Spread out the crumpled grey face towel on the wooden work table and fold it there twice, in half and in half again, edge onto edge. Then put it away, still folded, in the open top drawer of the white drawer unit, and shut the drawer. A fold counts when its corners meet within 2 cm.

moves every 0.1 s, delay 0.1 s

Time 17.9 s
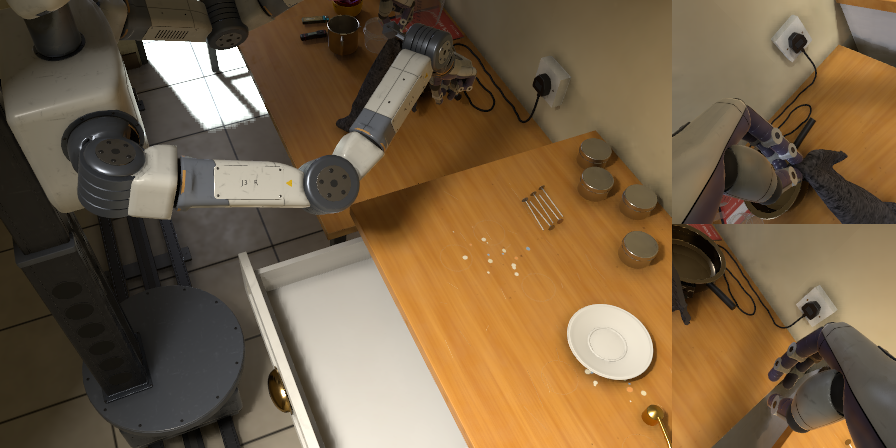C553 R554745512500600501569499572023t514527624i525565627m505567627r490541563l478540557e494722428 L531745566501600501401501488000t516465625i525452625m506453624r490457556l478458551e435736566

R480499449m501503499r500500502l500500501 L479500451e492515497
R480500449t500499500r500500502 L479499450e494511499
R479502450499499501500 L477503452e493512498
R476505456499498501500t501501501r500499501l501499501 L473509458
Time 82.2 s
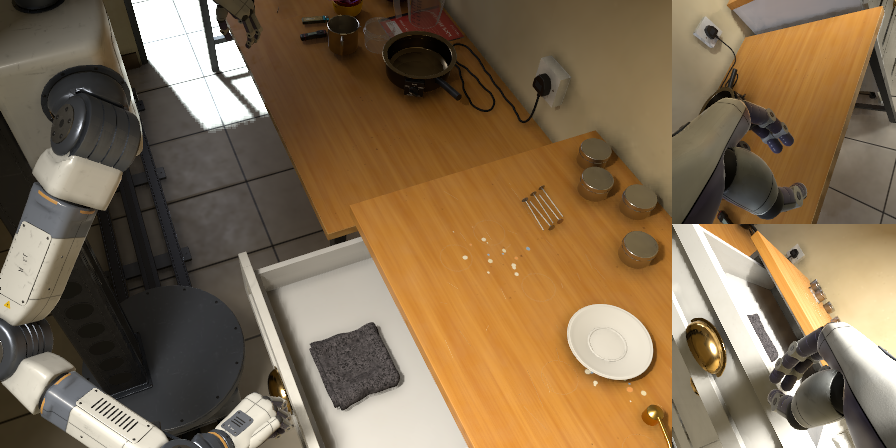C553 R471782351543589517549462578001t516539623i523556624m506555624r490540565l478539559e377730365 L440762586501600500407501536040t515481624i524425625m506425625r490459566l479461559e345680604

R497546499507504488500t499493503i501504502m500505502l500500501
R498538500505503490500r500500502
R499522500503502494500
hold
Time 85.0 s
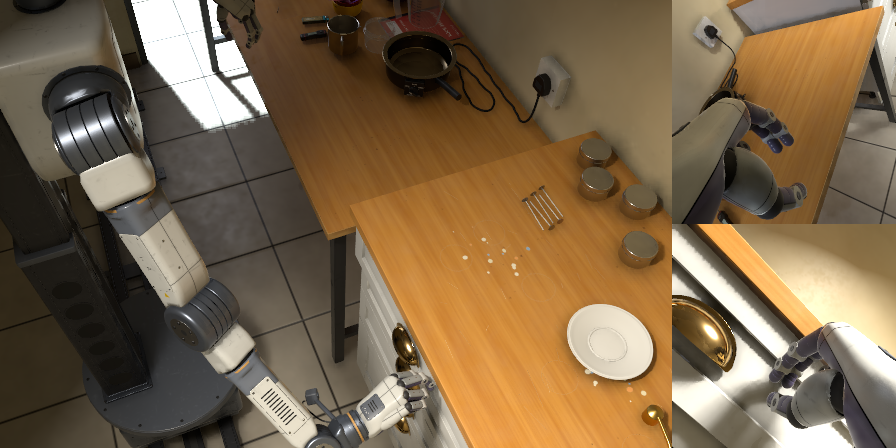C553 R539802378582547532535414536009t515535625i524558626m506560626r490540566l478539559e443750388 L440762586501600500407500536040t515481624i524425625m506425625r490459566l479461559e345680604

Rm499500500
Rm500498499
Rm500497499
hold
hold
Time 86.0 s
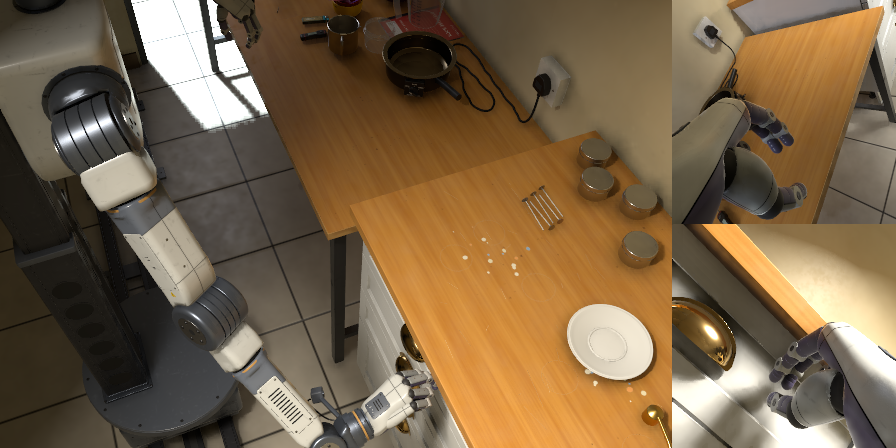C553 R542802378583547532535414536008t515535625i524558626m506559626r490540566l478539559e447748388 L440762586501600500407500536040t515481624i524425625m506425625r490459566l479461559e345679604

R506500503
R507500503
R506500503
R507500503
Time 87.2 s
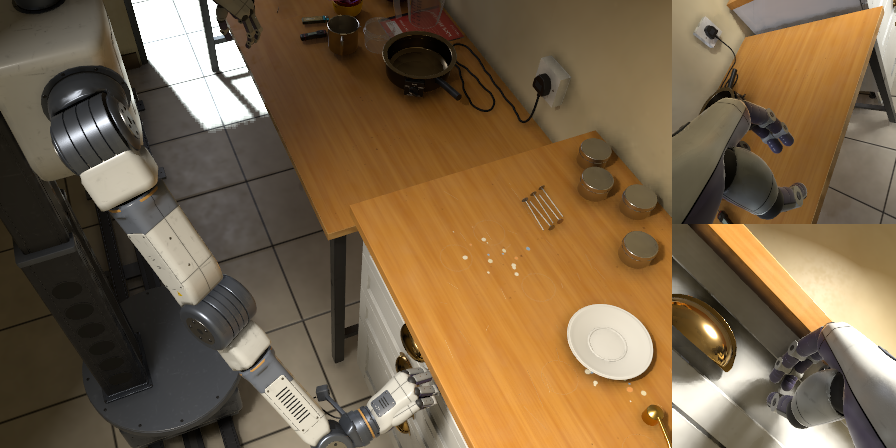C553 R544802379582547532535414536007t515535625i523558625m506557625r490540566l478539559e450746387 L440762586501600500407501536040t515481624i524425625m506425625r490459566l479461559e345680604

R491497496498499502500t500487500i501519500m500522501
R482495492497499504500i500521499m500523501
R474490490496499505500i500513499m500520500
R466485486496499505500i500499500
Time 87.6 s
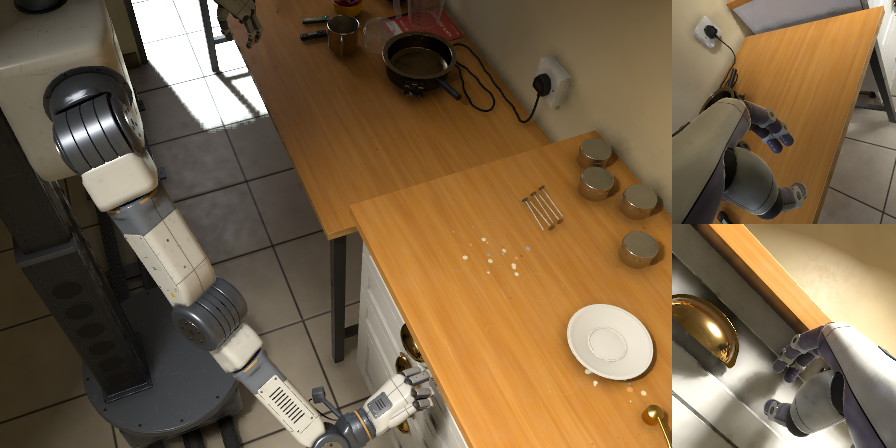C553 R541803378580550532538416538032t515525625i524575625m506570625r490540566l478539559e444750389 L441762586500600500407500536040t515481624i524425625m506425625r490459566l479461559e345679604

R458486485495498506500i500494501m499508500
R458491485495498507500m500496500
R466493486496498506500i500497500m500490500
R479496492498499504500m500490500
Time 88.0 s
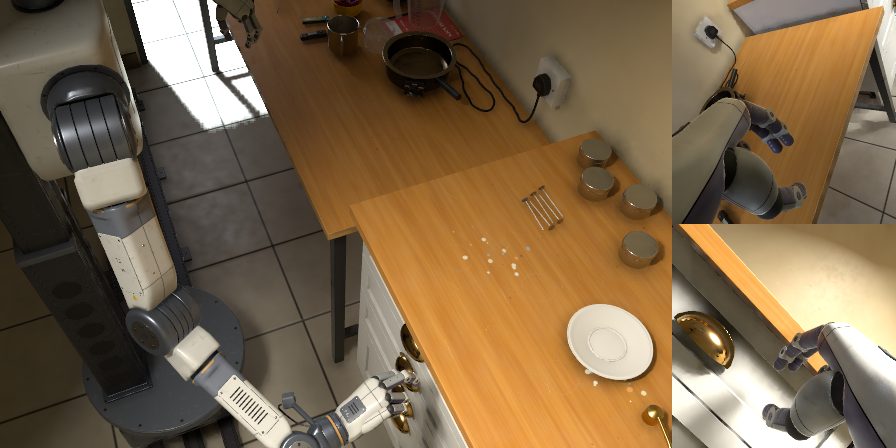C553 R525797372575559529544422545040t515522625i524573626m506580625r490540566l478539559e420755388 L440762586501600500407501536040t515481624i524425625m506425625r490459566l479461559e345679604

R491498496
Rm500497500
hold
hold
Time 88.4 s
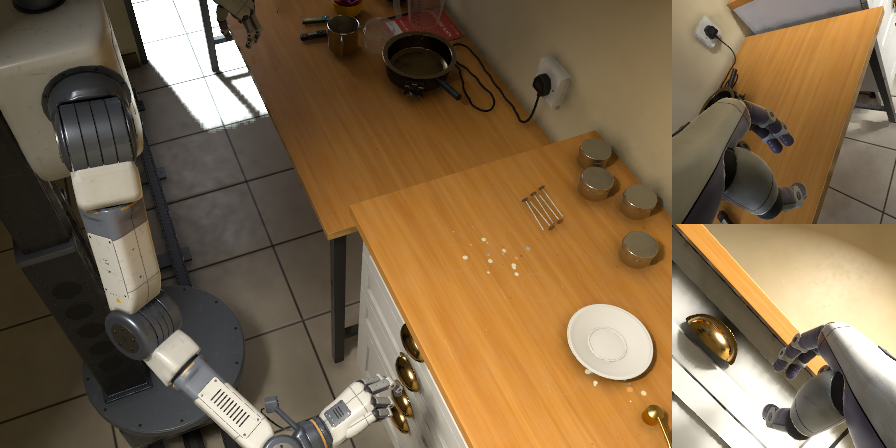C553 R521797370573561529546424546035t515522625i524572625m506572625r490540566l478539559e418755387 L440762586501600500407501536040t515481624i524425625m506425625r490459566l479461559e345680604

hold
hold
hold
hold
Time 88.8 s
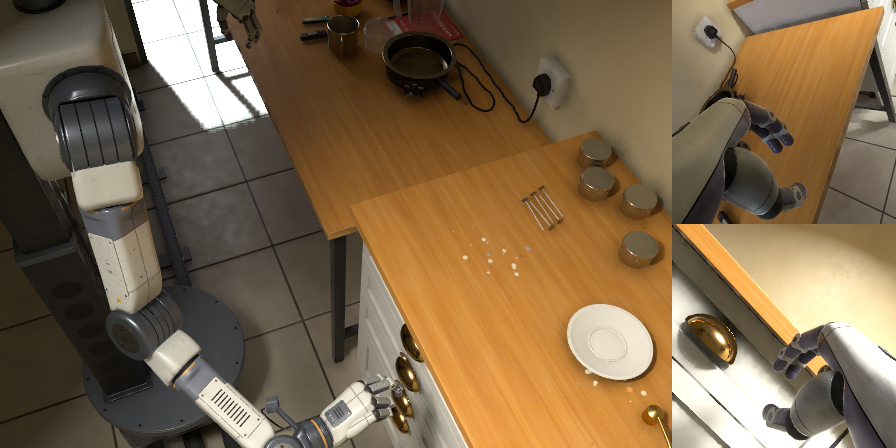C553 R521797370573561529546424546035t515522625i524572625m506572625r490540566l478539559e418755387 L440762586501600500407500536040t515481624i524425625m506425625r490459566l479461559e345680604

hold
hold
hold
hold
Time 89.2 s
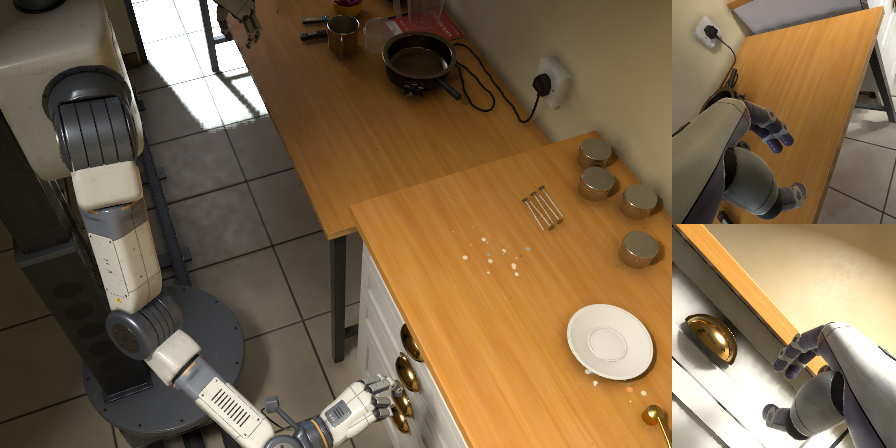C553 R521797370573561529546424546035t515522625i524572625m506572625r490540566l478539559e418755387 L441762586501600500407500536040t515481624i524425625m506425625r490459566l479461559e345680604

done
